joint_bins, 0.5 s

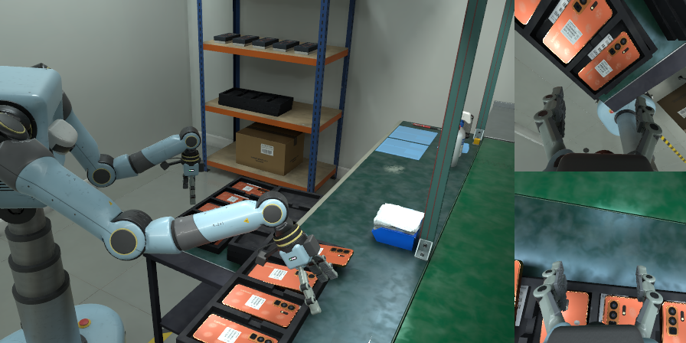R joints 54 22 58 0 -76 20, 711 -520 816, 45 -35 -82, -55 -83 6, 104. L joints 27 0 92 0 -115 0, 496 241 685, -3 0 -100, 0 -100 0, 104. Torso joints 325. Camera 362 -1258 1502, 22 87 -43, 97 -24 2

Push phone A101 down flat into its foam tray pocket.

121 127 134 128 128 131 255 128 128 128 128 128 128 255 128
